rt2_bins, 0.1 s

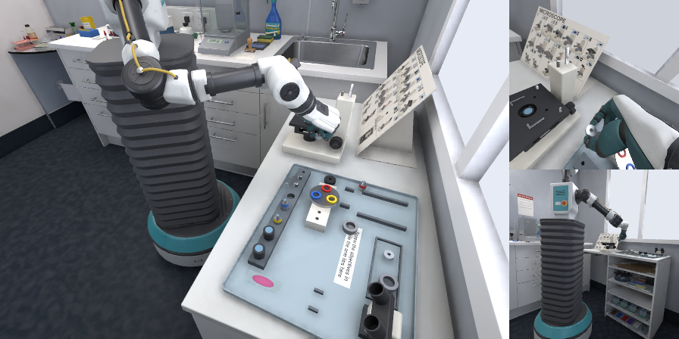R 485 -483 970, 9 33 -94, 96 -27 0, 10, tips 15 29 125, 16 62 125, 6 45 64, -10 42 56, -22 42 51. Base. Camera 207 -1083 1382, 11 76 -65, 99 -16 -3

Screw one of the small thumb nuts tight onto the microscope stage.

0 136 143 132 128 128 143 255 128 128 128 128 128 128 128 128 128 128 128 128 128 128 128 128 128 128
